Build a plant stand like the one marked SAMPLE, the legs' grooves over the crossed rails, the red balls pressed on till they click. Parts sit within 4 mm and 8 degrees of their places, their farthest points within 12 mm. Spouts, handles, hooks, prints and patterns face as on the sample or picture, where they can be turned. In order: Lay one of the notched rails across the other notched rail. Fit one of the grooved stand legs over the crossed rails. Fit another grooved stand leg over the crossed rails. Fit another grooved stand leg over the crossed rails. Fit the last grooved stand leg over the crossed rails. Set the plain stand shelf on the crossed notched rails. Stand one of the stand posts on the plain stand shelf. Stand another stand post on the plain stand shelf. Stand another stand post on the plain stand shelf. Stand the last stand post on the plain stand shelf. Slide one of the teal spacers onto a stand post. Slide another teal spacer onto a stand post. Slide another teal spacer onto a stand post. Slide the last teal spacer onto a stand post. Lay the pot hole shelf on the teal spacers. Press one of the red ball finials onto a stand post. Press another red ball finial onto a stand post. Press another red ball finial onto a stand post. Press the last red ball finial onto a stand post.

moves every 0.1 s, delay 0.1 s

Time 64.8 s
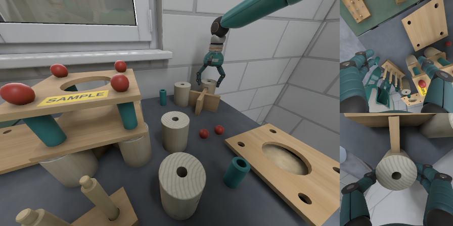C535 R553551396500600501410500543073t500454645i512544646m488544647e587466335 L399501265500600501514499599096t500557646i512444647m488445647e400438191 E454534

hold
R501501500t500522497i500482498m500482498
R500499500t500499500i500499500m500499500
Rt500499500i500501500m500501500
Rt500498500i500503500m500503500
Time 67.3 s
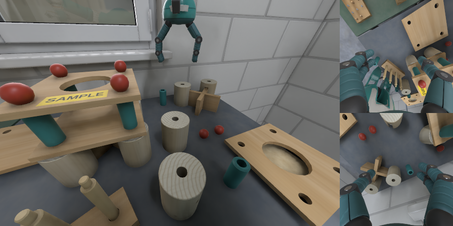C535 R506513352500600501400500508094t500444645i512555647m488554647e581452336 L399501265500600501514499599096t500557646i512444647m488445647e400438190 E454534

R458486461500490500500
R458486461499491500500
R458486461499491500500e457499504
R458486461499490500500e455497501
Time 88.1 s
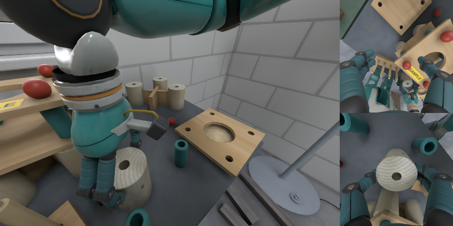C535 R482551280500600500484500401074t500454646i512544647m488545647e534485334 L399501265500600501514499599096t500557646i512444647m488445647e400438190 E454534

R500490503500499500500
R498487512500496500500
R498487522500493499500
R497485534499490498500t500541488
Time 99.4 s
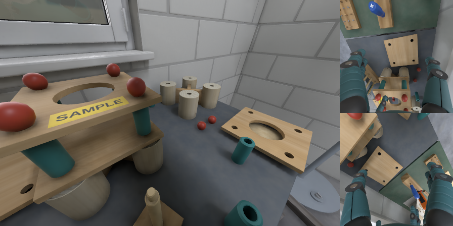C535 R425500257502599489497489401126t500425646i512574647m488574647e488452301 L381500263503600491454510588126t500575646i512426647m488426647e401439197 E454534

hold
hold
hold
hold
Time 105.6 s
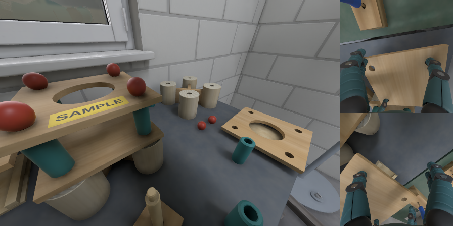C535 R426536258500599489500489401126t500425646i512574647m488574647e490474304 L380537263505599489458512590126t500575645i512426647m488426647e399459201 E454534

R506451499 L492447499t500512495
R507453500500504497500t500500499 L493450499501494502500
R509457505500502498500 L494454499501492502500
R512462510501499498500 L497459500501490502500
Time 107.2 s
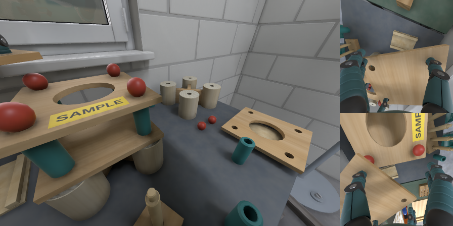C535 R442502289506599491552489415126t500425646i512574647m488574647e507456322 L399502270509599494417511555126t500576645i512426647m488426647e402439199 E454534

R509498522502497498500 L503498501499487501500
R507499516502500498500 L500499499500489502500
R506500511501502498500 L497499498
R505500507
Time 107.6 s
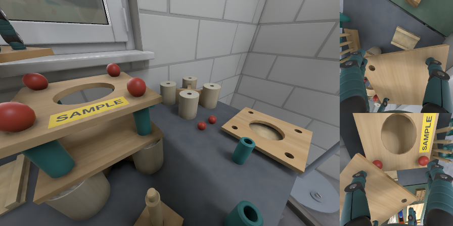C535 R443502296508599492561489421126t500425646i512574647m488574647e509455324 L404501272510599496412511546126t500576645i512426647m488426647e403438200 E454534

hold
Lt500509496
hold
B500498494
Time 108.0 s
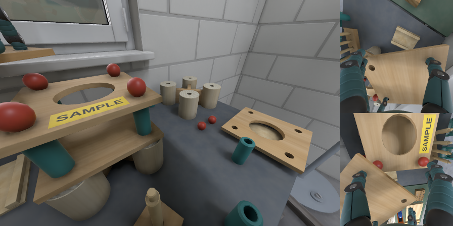C535 R444502296508599492561489422126t500425646i512574647m488574647e510456324 L404501272510599496412511545126t500575645i512426647m488426647e403437200 E454534

R504500505502505499500 B501495484
B502491472
B503487461
L494500497 B503483450
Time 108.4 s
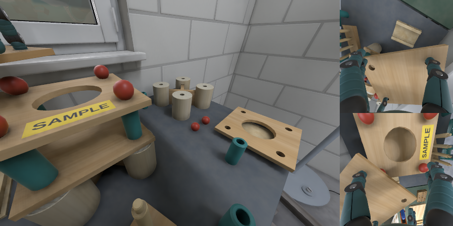C535 R444502296508599492561489422126t500425646i512574647m488574647e508455323 L404501272510599496412511545126t500575646i512426647m488426647e403437198 E454534

B503480441
Rt500500499 B503478434
B504477429
B504476424
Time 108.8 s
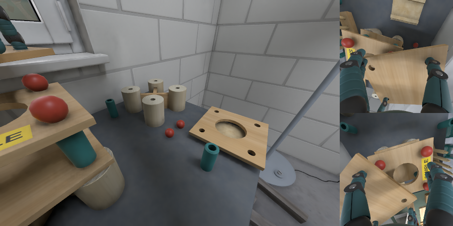C535 R444502296508599492561489422126t500425645i512574647m488574647e506455323 L404501272510599496412511545126t500575646i512426647m488426647e403437196 E454534

B504475422
Rt500500501 B504474423
Lt500511495 B504475424
Lt500511494 B504476426
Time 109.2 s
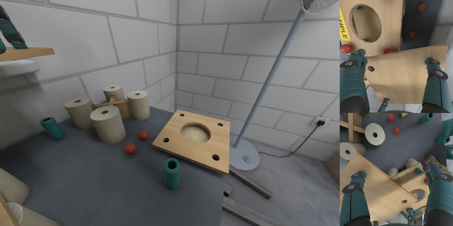C535 R444502296508599492561489422126t500424645i512574647m488574647e506455322 L404501272510599496412511545126t500575646i512426647m488426647e403437196 E454534

R504500504 B503477431
B503480438
B503483446
Rt500501500 B503486456
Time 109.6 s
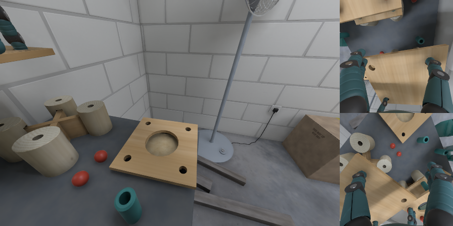C535 R444502296508599492561489422126t500425646i512574647m488574647e507455323 L404501272510599496412511545126t500575645i512426647m488426647e403437197 E454534

B502489466
B501493478
B501496489
Lt500510495
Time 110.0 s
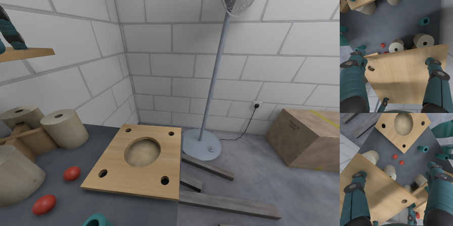C535 R444502296508599492561489422126t500425645i512574647m488574647e509455324 L404501272510599496412511545126t500575645i512426647m488426647e403437200 E454534

hold
hold
hold
hold
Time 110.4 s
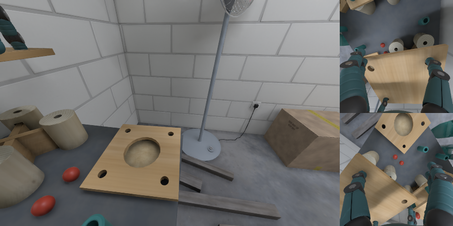C535 R444502296508599492561489422126t500425645i512574647m488574647e510456324 L404501272510599496412511545126t500575645i512426647m488426647e403437200 E454534

R501505503501502500500t500499500 L495504499499498501500
R500511506502505499500 L490510498499496502500
R497519508 L486519499499494502500t500509496
R495526510 L483525500t500508497
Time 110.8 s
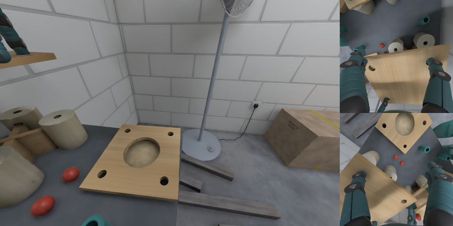C535 R443505296508599493561490422126t500424645i512574647m488574647e509457324 L403504273510599496412511546126t500576644i512426647m488426647e403439201 E454534

R493534512 L481533502
R491539513 L479537503
R490541514 L478540503499495503500
R490540514501504499500t500501501 L478539503
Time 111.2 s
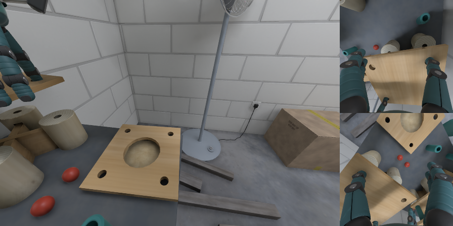C535 R438519299508599493562489422126t500424645i512574647m488574647e507464322 L398519275511599495411512545126t500575646i512426647m488426647e402446205 E454534

R491536513 L480535502
R494531511e495511495 L482529501
R497523510t500502500e497507496 L485521499499495503500
R499515508 L487515498
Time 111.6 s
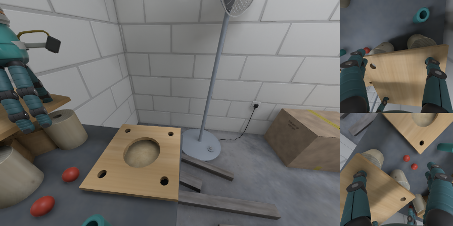C535 R433533302508599492563489423126t500424646i512574647m488574647e503471318 L393533278510599495411511545126t500575646i512426647m488426647e403455210 E454534

R502507507 L489506497
R504504506 L492503495499495502500
hold
hold
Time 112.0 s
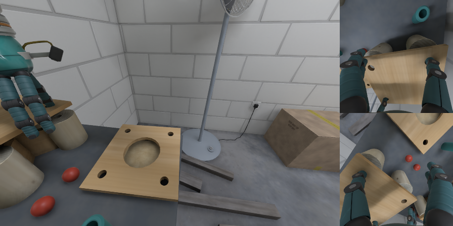C535 R432536302508599492563489423126t500425645i512574647m488574647e502473317 L392536278510599495411511544126t500575646i512426647m488426647e404458211 E454534

hold
Lt500510494 E507500
E530500
Lt500510494 E563500
E596500
Rt500499500 E618500
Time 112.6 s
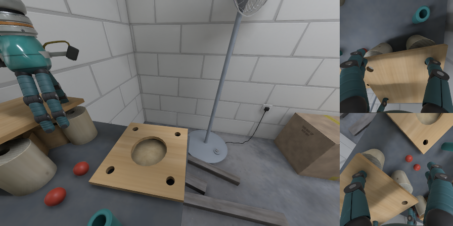C535 R440536309507599492554489417126t500426646i512574647m488574647e511473317 L398536290509599494416511553126t500574645i512426647m488426647e402458222 E460534

Lt500511495 E625500
E615500
E589500
E554500
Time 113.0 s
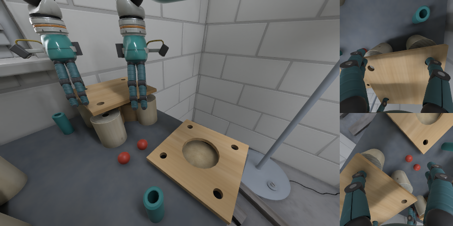C535 R487536330502599489507489401126t500424645i512574647m488574647e553473302 L441536333505599490452511587126t500575645i512426647m488426647e412458272 E489534

Rt500501500
hold
hold
hold
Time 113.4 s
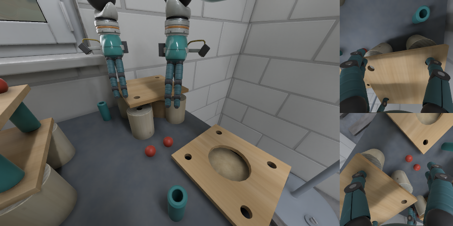C535 R506536331500599489489489401126t500425645i512574647m488574647e565473292 L461536343503599490469511595126t500575645i512426647m488426647e421458288 E500534

hold
Lt500509496
R508502501501506498500 L490500502501494502500
R512508502502507497500 L486506501502491503500
R516513502502507496500 L483511500503489503500
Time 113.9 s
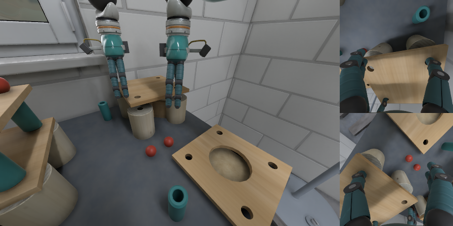C535 R506536331500599490488490401126t500425645i512574647m488574647e566473291 L461536343503599490469511594126t500574645i512426647m488426647e421458288 E500534

R516514502 L483512501503490503500
R515512502501507496500 L482510502t500514494
R515512502 L483510503501492504500
R514511502 L483510503501492504500t500517493
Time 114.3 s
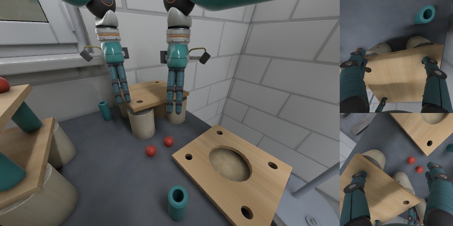C535 R507541332500600492490492401126t500425645i512574647m488574647e567475291 L461540342504600492465509593126t500568648i512426647m488426647e419460287 E500534

L484506503t500518492
R512503502 L485503503t500519492
R509503503 L488502502t500519491
R507502504 L491502502t500520491
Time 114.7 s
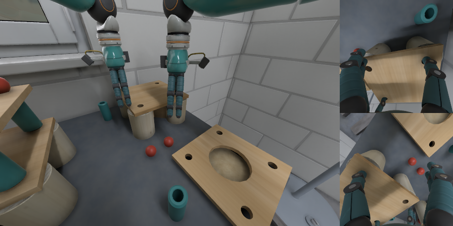C535 R507543332501600492490493401126t500425645i512574647m488574647e566476291 L461542342504600493465508593126t500569648i512426647m488426647e420461287 E500534

R506502503 L492501502t500519490
R505502503 L492501503
Rt500501501 L492500503t500516491
Rt500502501 Lt500514492
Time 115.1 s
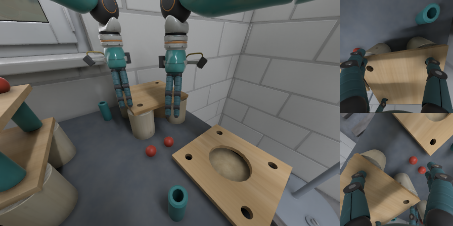C535 R506543332502600493487493401126t500424645i512574647m488574647e564476291 L462543342503600493463508593126t500576645i512426647m488426647e421461288 E500534

hold
Lt500512493
Lt500511494
Lt500510494
Lt500510495
Lt500509495
hold
R509502500 L490499503t500509495
R510502500 L489499503
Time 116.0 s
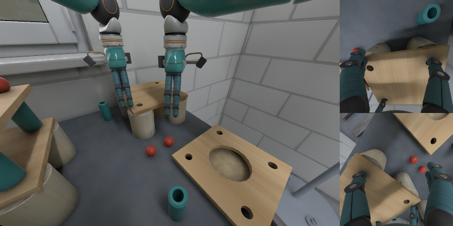C535 R506543333502600493487493401126t500425646i512574647m488574647e564476291 L462543342503600492462508592126t500577644i512426647m488426647e421461288 E500534

R511502500 L488499502t500509496
R511502500t500502501
hold
L488500503
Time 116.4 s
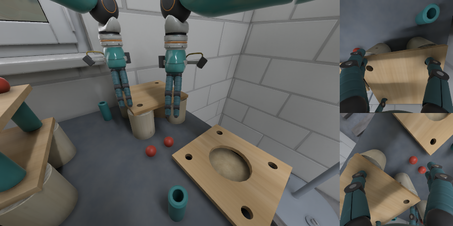C535 R506543332502600493488493401126t500425645i512574647m488574647e565476291 L462543342503600493463508593126t500574646i512426647m488426647e420461288 E500534

hold
Lt500512494
hold
Rt500501500 Lt500513494
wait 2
R510502501 L489500503t500513493
R510502500499507498500
R510502499499508498500 L489500503500496502500t500514493
Rt500502501 Lt500514493
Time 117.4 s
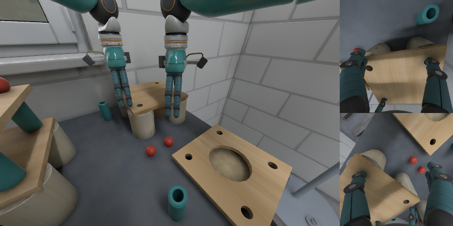C535 R506543332501600493487493401126t500425645i512574647m488574647e565476291 L462543342503600493463508593126t500574646i512426647m488426647e420461288 E500534

L489500502
Rt500503501 L490500502
R506502502 L494500502t500514493
R501502503 L498500502
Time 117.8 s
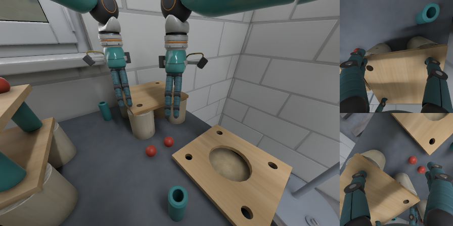C535 R506543332501600493487493401126t500425645i512574647m488574647e565477291 L462543342503600492464508593126t500575646i512426647m488426647e420461288 E500534

R499502503t500502501 L499500502t500512493
R499502502 L499499501501496502500
R500500501 L499497501t500506496
R501497500 L498494502t500504498
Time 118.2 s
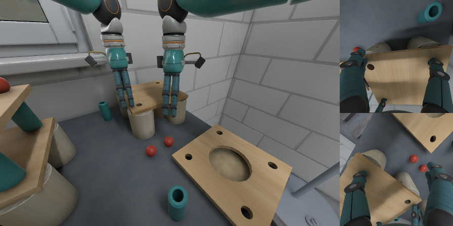C535 R505543333502600493483493402126t500427646i512574647m488574647e562477291 L463543342502600492462508592126t500582642i512426647m488426647e422461288 E500534

R502493500 L498491502t500502499
R502489500 L498488501t500501500
R502488500 L498487500t500500499
R501489499t500499500 L498488500t500499500
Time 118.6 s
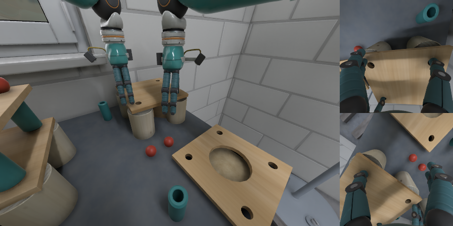C535 R505541333502600492482493402126t500428647i512574647m488574647e562475291 L463540342502600492461508592126t500581643i512426647m488426647e422460288 E500534

R500493499t500498499 L500493500t500496502
Rt500498499 Lt500495503
Rt500498499 Lt500495503
hold
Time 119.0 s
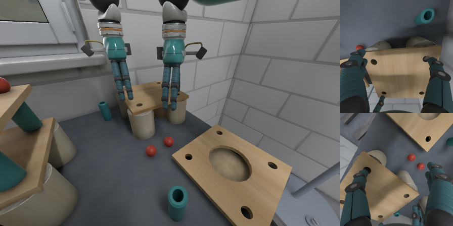C535 R505538332503600492481493402126t500426646i512574647m488574647e563474291 L463537342501600493460507591126t500578644i512426647m488426647e421458288 E500534

hold
R499501500499500500500 L499501501499503500500
R498502499498500501500 L499503502498505499500
R497502499498501501500 L499504503498506499500
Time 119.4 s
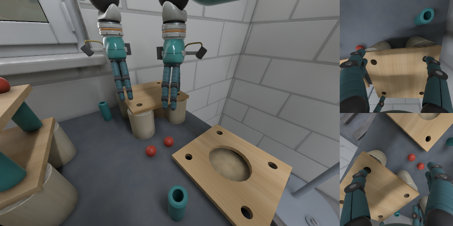C535 R505538333503600491481492402126t500425646i512574647m488574647e563474291 L463537343501600493462507592126t500575646i512426647m488426647e421458288 E500534

R498502499498501501500 L500504503498506499500
R499504499 L501505501
R500508500 L500508500
R500510500 L499510500
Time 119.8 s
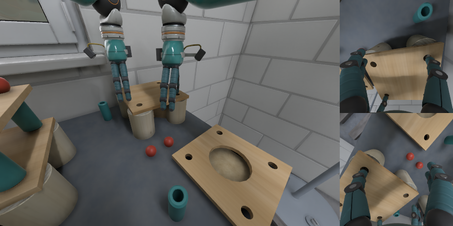C535 R504539332501599489480489403126t500425646i512574647m488574647e562475291 L463539343502599490469511594126t500575646i512426647m488426647e423460289 E500534

R500510500 L499510501
R500506500 L500506501
hold
hold
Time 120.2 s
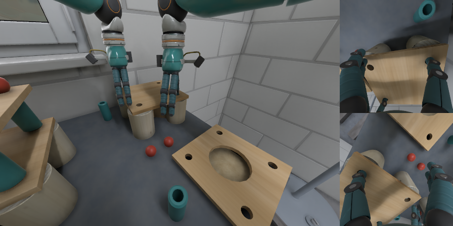C535 R504543332501599489480489403126t500425645i512574647m488574647e561477291 L462543343502599490469510594126t500575646i512426647m488426647e424463289 E500534

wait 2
R501500500 L499500500
R502500500 L498500501
R503500500 L497500501
R503500500 L497500501
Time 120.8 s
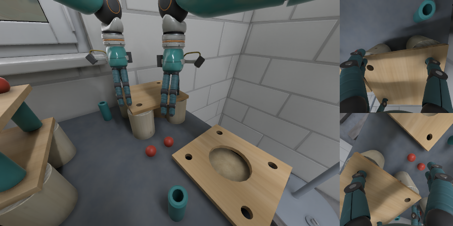C535 R505543332501599489480489403126t500425645i512574647m488574647e562477291 L462543344502599490469510594126t500575646i512426647m488426647e424463289 E500534

R503500500500500500500 L497500500500500500500t500501499
R502500500
hold
Lt500502499
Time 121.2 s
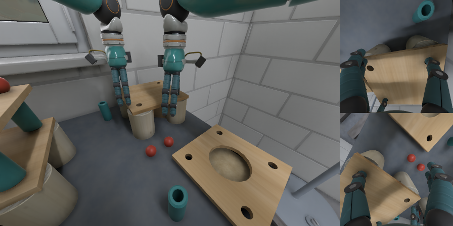C535 R505543332501599489481489402126t500425645i512574647m488574647e562477291 L462543344502599490470511595126t500574646i512426647m488426647e423463289 E500534

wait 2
R502500500 L498500500500498501500t500503499
R502500500500500500500 L498500499
R503500500500499500500 L498500498500497500500
L498500498500497500500
R503500501500500499500 L498500498
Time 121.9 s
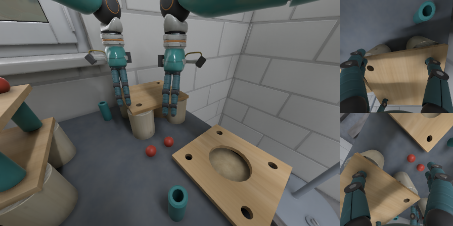C535 R505543332501599489483489402126t500425645i512574647m488574647e563477291 L462543343502599490468511594126t500575645i512426647m488426647e423462288 E500534

R503500501500500499500 L498500498500497501500
hold
L498499499
R501500500 L499499500
